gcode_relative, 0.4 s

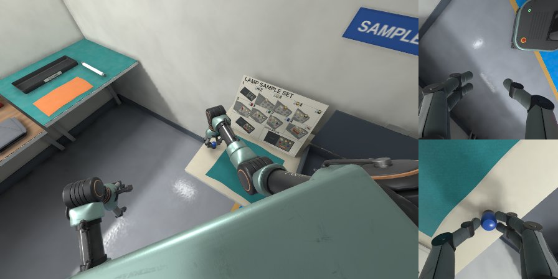R 548 -210 39, 0 0 -100, 11 99 0, 25, tips 0 -22 145, 12 19 146, -12 21 147. L 382 248 125, 15 0 -99, -99 0 -15, 53, tips 0 36 146, 12 -35 146, -12 -35 146. Base. Head -20 57. Camera 119 -24 808, 51 -19 -84, -34 -94 0

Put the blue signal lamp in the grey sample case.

T1 G91 G1 X-0.2 Y-0.4 Z3.9 A0.0 B0.0 C0.0 S6.3
T1 M100 (thumb) 0.0 10.6 -3.3
T1 M100 (index) 0.0 -7.8 -2.9
T1 M100 (middle) 0.0 -9.9 -2.9
T2 G91 G1 X0.0 Y0.0 Z0.0 A0.0 B0.0 C0.0 S54.0
